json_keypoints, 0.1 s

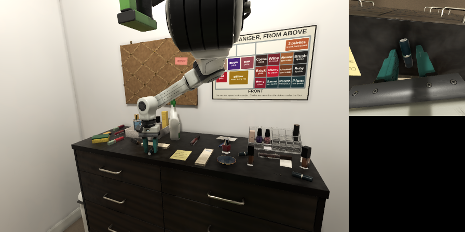R 694 381 17, 0 -1 -100, -27 96 -1, 37. Base. Camera 16 -87 361, 88 43 -22, 43 -90 -5
{"arm": {"points": [693.7, 381.4, 137.2, 701.3, 353.2, 17.4, 685.9, 408.1, 17.0]}, "base": [0.0, 0.0, 0.000]}

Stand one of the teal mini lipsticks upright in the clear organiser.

{"arm": {"points": [693.5, 381.4, 133.5, 700.5, 356.8, 13.6, 687.0, 405.0, 13.4]}}
